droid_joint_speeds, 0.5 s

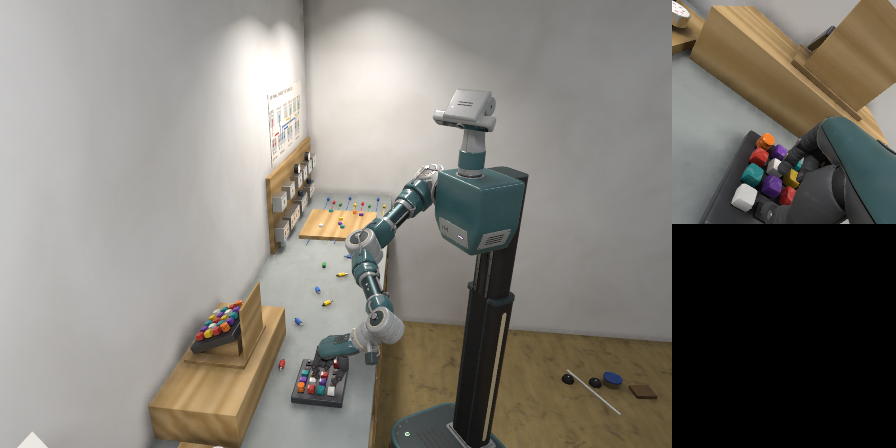R joints 64 -12 -92 62 18 -99 108, 586 159 54, 20 -13 -97, 82 -52 24, 19, tips 15 20 125, 15 66 125, 7 43 74, -10 40 66, -21 39 60. Torso joints 776. Base. Camera 927 1016 866, -37 -85 -39, -92 40 0

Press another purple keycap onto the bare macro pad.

[0.08, 0.12, 0.23, 0.07, 0.51, 0.11, -0.18, 0.87, 0.000, 0.019, 0.001, 0.000, 0.000, 0.000, 0.000, 0.000, 0.000, 0.000, 0.000, 0.000, 0.000, 0.000, 0.000, 0.000, 0.000, 0.000, 0.000]
